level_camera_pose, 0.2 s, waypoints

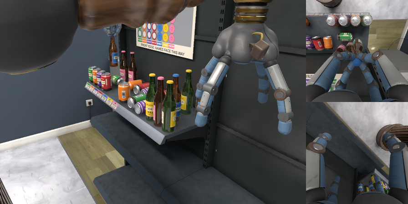R 188 203 468, 0 100 0, -57 0 82, 195, tips 0 -110 179, 109 0 179, 0 109 179, -109 0 179. L -281 166 1617, 1 100 0, -98 0 17, 19, tips 0 19 178, 19 0 178, 0 -20 178, -20 0 178. Base. Camera 502, 0 38 92, 100 -1 0
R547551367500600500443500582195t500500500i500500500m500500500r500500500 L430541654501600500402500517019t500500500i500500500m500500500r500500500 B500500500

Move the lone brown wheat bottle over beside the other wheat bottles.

L435528647500600500404500529004t500473482i461500470m500539471r539500471
